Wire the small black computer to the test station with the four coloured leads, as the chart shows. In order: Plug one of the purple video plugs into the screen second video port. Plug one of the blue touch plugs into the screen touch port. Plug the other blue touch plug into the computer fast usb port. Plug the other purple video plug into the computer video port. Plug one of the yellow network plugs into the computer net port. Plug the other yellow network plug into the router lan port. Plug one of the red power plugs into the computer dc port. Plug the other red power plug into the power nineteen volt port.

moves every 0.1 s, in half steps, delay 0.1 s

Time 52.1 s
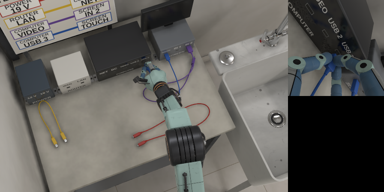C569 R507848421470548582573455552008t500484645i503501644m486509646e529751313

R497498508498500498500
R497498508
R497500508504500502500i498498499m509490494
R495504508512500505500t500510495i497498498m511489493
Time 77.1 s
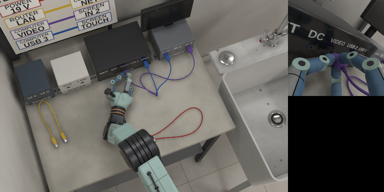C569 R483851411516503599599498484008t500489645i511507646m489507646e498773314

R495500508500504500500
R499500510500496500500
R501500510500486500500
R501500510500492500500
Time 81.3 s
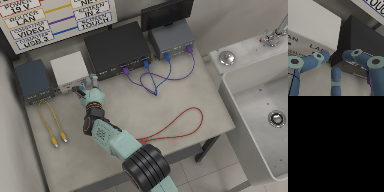C569 R446836396476547585596495529026t500479647i518511647m482511646e503747296

R381510411474450506500
R394514396470452500500
R412516392469456494500
R446514418475468490500
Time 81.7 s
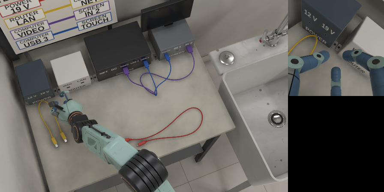C569 R420839375449560561580506560026t500479647i519511647m482510646e501745292

R472510444483480489500
R485506467491488493500
hold
R496500496
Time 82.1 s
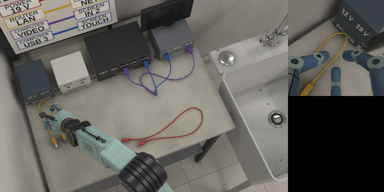C569 R415841364446569547571508570026t500479647i519511647m482510646e500744290

hold
hold
R498502496500498498500
R488516471493486488500
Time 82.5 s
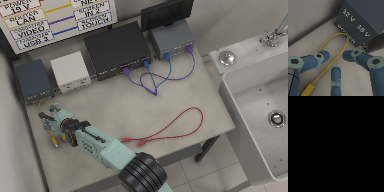C569 R414841364446569547571508570026t500479647i519511647m482510646e500744290

R482530445488474477500
R489536441487472467500
R504534452489478463500
R520528468495484462500
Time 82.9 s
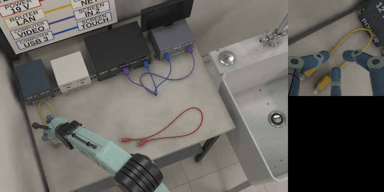C569 R412848353453582532559502581026t500479647i519511647m482510646e498745289

R529522484501488462500
R532514496505494463500
R531510506508498467500
R519516509506500479500
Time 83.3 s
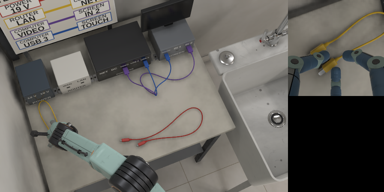C569 R419852350475592531552486584026t500479647i519511647m482510646e494747288

R503526510
R497532508500500498500
R495530508
R496516504
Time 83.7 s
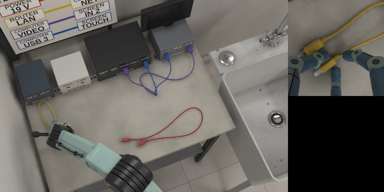C569 R421858352481593532551481584026t500479647i519511647m482510646e491750290

hold
Rt500498501
Rt500497501m499500501
Rt500503501i496498500m503498501
R502504500
R504502498t500504500i496498500m504498500
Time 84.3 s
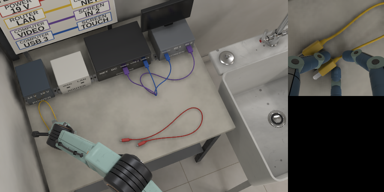C569 R420859352480593532551481584023t500482646i517510647m483510647e491751290

R504502498t500504500i496497500m504497500
R502502498t500504500i496497500m504497500
R502502498t500499500i496497500m502498500
R500502498500498500500i495498500m499499500
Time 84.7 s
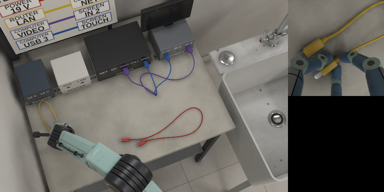C569 R421859352480593532551481584013t500486647i513507647m487509647e491751290

Rt500498500i495498500
Ri494497499
Ri498499499m501498499
R500500498t500504499i493496496m507495497
